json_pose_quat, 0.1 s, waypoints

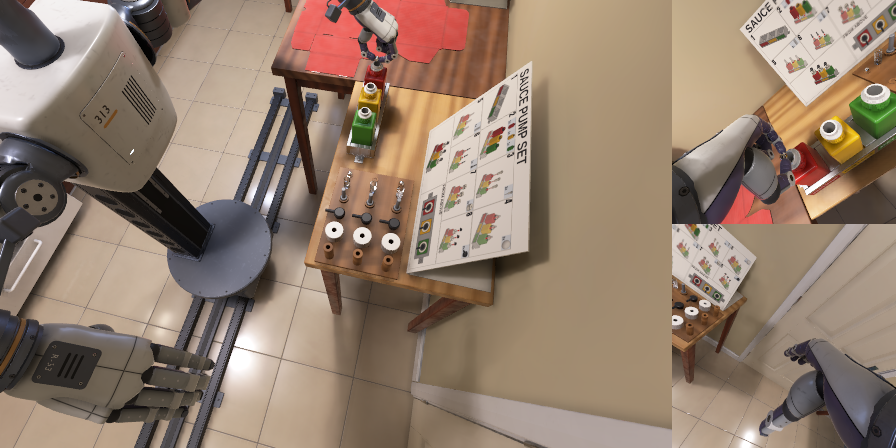R 431 -396 1194, 0 0 -100, 100 0 0, 96, tips 15 -12 123, 21 106 124, 4 106 125, -13 107 122, -28 104 102. L 571 379 989, 0 0 -100, -100 9 0, 2, tips 18 -34 107, 18 -57 108, 6 -44 67, -10 -42 60, -22 -40 54. Base. Camera 656 -356 1626, -12 38 -92, 97 23 -3
{"right": {"position": [0.431, -0.396, 1.194], "rotation": [0.000, -0.707, -0.707, 0.000], "gripper": 0.096, "thumb": [0.015, -0.012, 0.123], "index": [0.021, 0.106, 0.124], "middle": [0.004, 0.106, 0.125], "ring": [-0.013, 0.107, 0.122], "little": [-0.028, 0.104, 0.102]}, "left": {"position": [0.571, 0.379, 0.989], "rotation": [0.001, -0.674, 0.738, 0.001], "gripper": 0.002, "thumb": [0.018, -0.034, 0.107], "index": [0.018, -0.057, 0.108], "middle": [0.006, -0.044, 0.067], "ring": [-0.010, -0.042, 0.060], "little": [-0.022, -0.040, 0.054]}, "base": [0.000, 0.000, 0.000]}

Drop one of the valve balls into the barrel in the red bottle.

{"right": {"position": [0.430, -0.397, 1.194]}, "left": {"position": [0.573, 0.377, 0.981], "rotation": [0.002, -0.672, 0.741, 0.000], "gripper": 0.000, "thumb": [0.018, -0.036, 0.106], "index": [0.019, -0.054, 0.106], "little": [-0.021, -0.040, 0.054]}, "base": [0.000, 0.000, -0.001]}
